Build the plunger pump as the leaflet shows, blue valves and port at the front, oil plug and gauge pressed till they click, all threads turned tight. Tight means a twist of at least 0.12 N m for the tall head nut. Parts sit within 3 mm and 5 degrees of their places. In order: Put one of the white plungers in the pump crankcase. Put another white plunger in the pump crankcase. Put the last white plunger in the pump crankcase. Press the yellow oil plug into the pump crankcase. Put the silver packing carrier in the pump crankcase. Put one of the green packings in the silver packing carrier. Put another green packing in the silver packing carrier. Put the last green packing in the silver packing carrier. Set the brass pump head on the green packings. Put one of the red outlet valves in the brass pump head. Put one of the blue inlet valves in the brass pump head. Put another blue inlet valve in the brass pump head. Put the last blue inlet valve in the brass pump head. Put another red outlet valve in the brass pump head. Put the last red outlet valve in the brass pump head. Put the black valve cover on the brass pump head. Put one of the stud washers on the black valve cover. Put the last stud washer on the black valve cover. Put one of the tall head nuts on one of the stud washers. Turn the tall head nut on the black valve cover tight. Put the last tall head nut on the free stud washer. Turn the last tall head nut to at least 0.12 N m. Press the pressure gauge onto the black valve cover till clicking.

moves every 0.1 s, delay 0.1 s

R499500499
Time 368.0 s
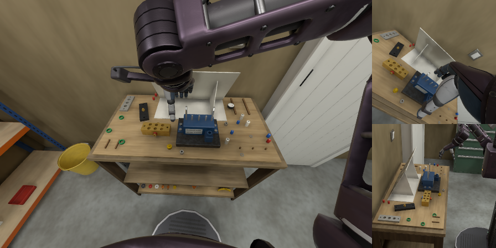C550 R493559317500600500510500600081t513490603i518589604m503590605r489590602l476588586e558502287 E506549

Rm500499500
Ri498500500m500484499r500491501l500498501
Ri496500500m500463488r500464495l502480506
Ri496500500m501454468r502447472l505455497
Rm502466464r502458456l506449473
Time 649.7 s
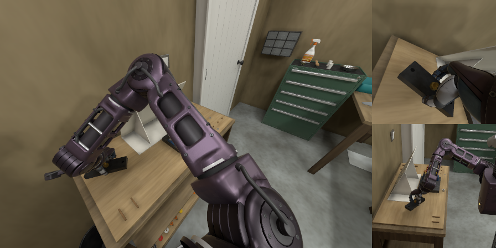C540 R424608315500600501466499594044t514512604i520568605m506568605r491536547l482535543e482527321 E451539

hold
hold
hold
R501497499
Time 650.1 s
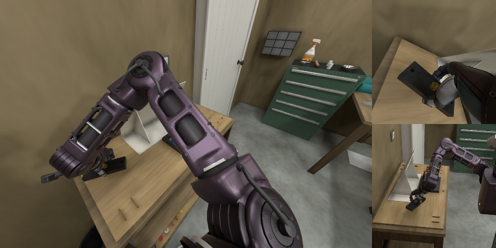C540 R424608315500600501465499594044t513512605i520568605m506568605r491536547l482535543e482527321 E451539

R501492499e501491500
R500484499e500483499
R500477498e501477499
R500473498e503476500
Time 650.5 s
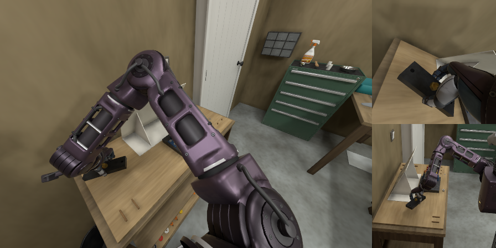C540 R424608315500600501465499594044t513512605i520568605m506568605r491536547l482535543e482527320 E451539

R500475498e502477501
R500476498e501477501
R500476498500500500500e501477500
R500478498e501478500
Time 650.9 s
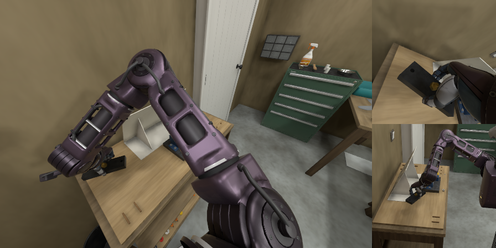C540 R424606315500600501465499594044t513512605i520568605m506568605r491536547l482535543e482527320 E451539

R500478499e501479500
R500478499e501479500
R500480498e500480500
R501480498e500480500
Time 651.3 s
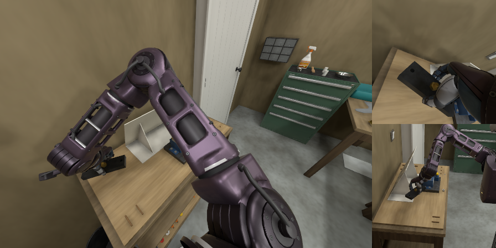C540 R424606315500600501465500594044t513512605i520568605m506568605r491536547l482535543e483526320 E451539

R501480498e500480501
R500482498e499481501
R500489498e497488500
Re499495500
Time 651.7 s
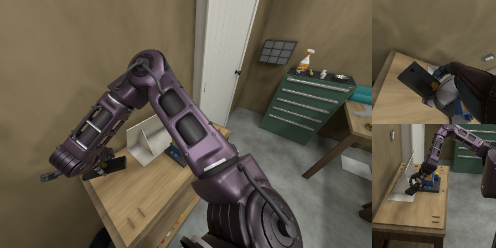C540 R424608315500600501465499594044t513512605i520568605m506568605r491536547l482535543e482527321 E451539

hold
hold
hold
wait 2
B500496501
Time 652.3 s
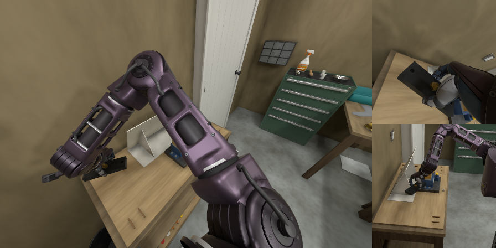C540 R424608315500600500465500594044t513512605i520568605m506568605r491536547l482535543e482527321 E451539

B499490503
B498483505
B497477506
B496470508
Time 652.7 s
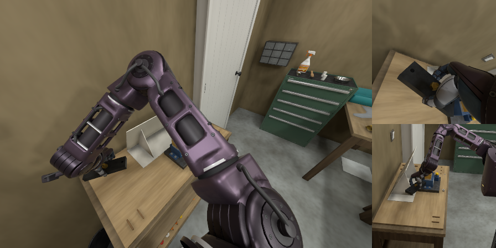C540 R425608315500600501465499594044t513512605i520568605m506568605r491536547l482535543e483527321 E451539

B495464510
B495459511
B495454512
B494449514
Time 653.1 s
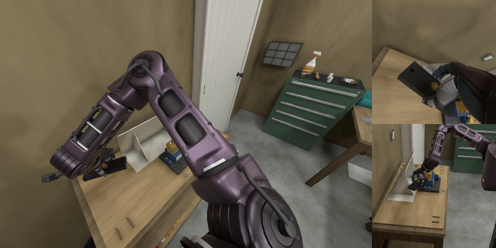C540 R425608315500600501465499594044t513512605i520568605m506568605r491536547l482535543e482527321 E451539

B494445515
B494441516
B493438517
B493437517
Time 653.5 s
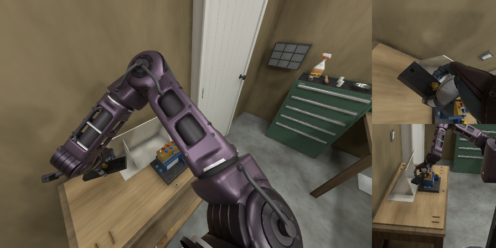C540 R425608315500600501465499594044t513512605i520568605m506568605r491536547l482535543e482527321 E451539

B493435517
B493433518
B492435518
B492435517
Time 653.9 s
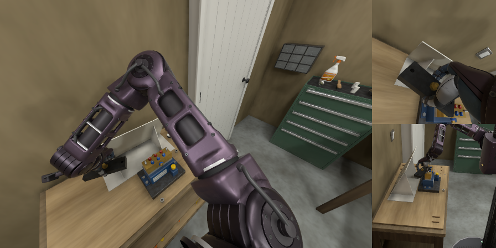C540 R424608315500600501465499594044t513512605i520568605m506568605r491536547l482535543e482527321 E451539

B493436517
B493437517
B494442516
B494444515
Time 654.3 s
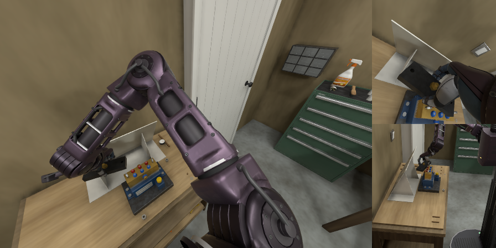C540 R424608315500600500465500594044t513512605i520568605m506568605r491536547l482535543e483527322 E451539

B494448514
B494452513
B495458511
B496463510
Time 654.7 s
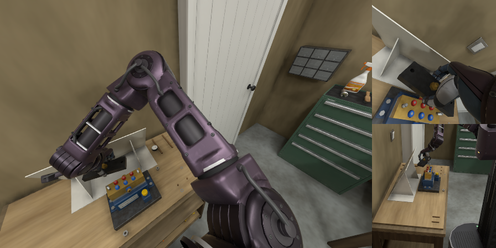C540 R424608315500600500465500594044t513512605i520568605m506568605r491536547l482535543e481527320 E451539

B496469508
B497475507
B498482505
B499488503
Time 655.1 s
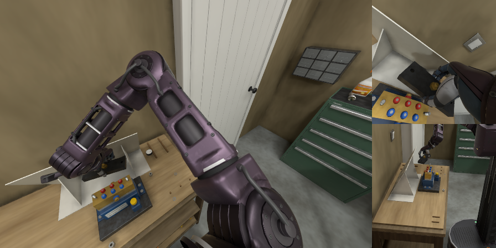C540 R424608314500600500465500594044t513512605i520568605m506568605r491536547l482535543e481527320 E451539

hold
hold
hold
E506502
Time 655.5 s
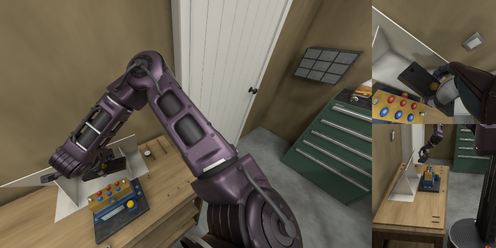C540 R424608314500600500465500594044t513512605i520568605m506568605r491536547l482535543e481527320 E451539

E528510
E560522
E595534
E620543
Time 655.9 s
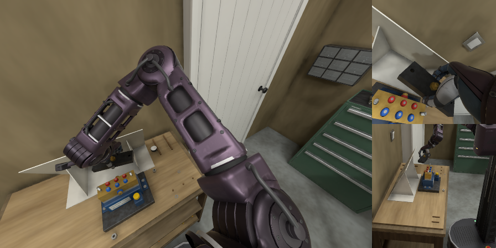C542 R433607322500600501475499597044t513512605i520568605m506568605r491536547l482535543e491526322 E456541

E631547
E624545
E603537
E568525
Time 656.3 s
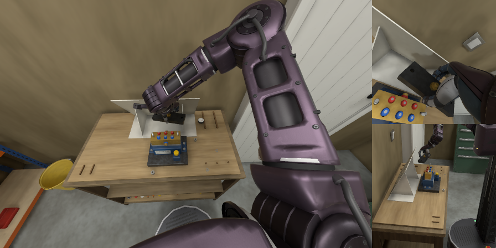C553 R489604346500600500527499596044t513512605i520568605m506568605r491536547l482535543e539522317 E486552

hold
hold
hold
hold
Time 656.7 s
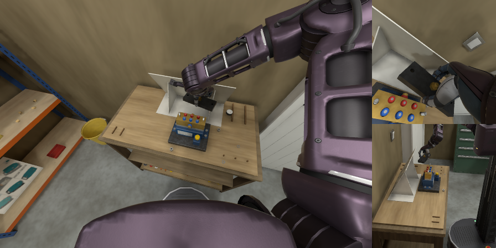C558 R516602347500600500549499587044t513512605i520568605m506568605r491536547l482535543e558521307 E500557

hold
hold
R492501493500496500500
R485503487500491500500
R479505482500487500500
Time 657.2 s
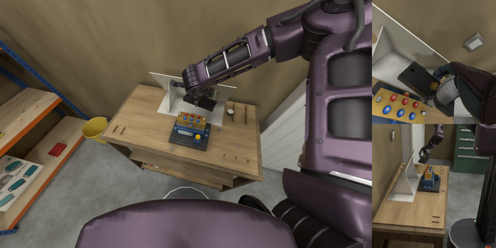C558 R514603344500600500544500590044t513512605i520568605m506568605r491536547l482535543e557521307 E500557

R478507482500485500500
R483512486500487500500
R490515491500490500500
R496513495
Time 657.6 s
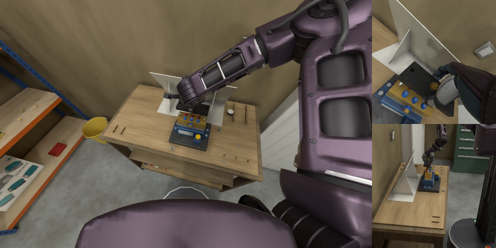C558 R508607340500600500529499596044t513512605i520568605m506568605r491536547l482535543e555523308 E500557

R499509498
R499506499500500500500e498501501
R499505499
R499503499
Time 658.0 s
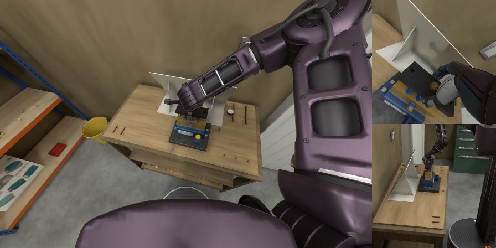C558 R507611339500600500526500597044t513512605i520568605m506568605r491536547l482535543e554525309 E500557

R499502499
hold
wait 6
R500498498
hold
